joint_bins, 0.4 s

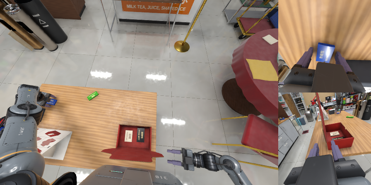R joints -58 45 14 123 -69 28 -11, 86 -187 958, -3 96 -26, 100 3 0, 42. L joints 54 51 -120 12 -38 36 -15, 366 790 815, 2 17 -99, -99 11 0, 76. Torso joints 511. Base. Head 6 69. Camera 216 5 1618, 36 4 -93, 10 -100 0

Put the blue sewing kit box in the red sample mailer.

128 128 128 128 128 128 128 115 128 128 129 128 128 128 127 90 128 128 128 128 128 128
